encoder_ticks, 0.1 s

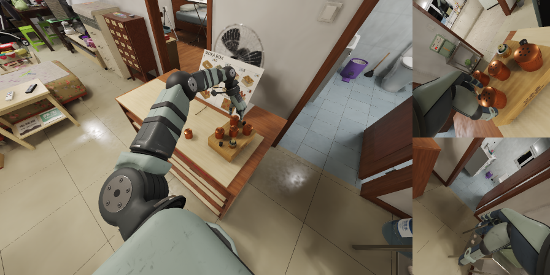R joints 157 1 -82 119 -66 -20 -31, 345 -460 288, 1 -1 -100, 100 -4 1, 81, tips 13 -10 103, 18 89 104, 3 90 105, -11 90 102. L joints 111 30 17 47 -28 -77 -88, 586 291 134, 2 2 -100, 10 100 2, 35, tips 12 -7 104, 13 -72 105, 6 -37 58, -8 -34 52. Torso joints 713. Base. Head 43 52. Camera 110 51 619, 45 42 -79, 68 -73 0
3830,2060,1117,3397,1292,1816,1701,81,13,-10,103,18,89,104,3,90,105,-11,90,102,3306,2387,2245,2578,1726,1174,1049,35,12,-7,104,13,-72,105,6,-37,58,-8,-34,52,713,0,0,2048,2535,2639

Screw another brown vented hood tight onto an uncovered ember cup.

3831,2060,1118,3394,1292,1814,1704,81,13,-10,103,18,89,104,3,90,105,-11,90,102,3464,2403,2126,2832,1802,1473,1200,36,12,-6,104,13,-72,105,6,-37,61,-8,-34,55,711,0,0,2048,2535,2639
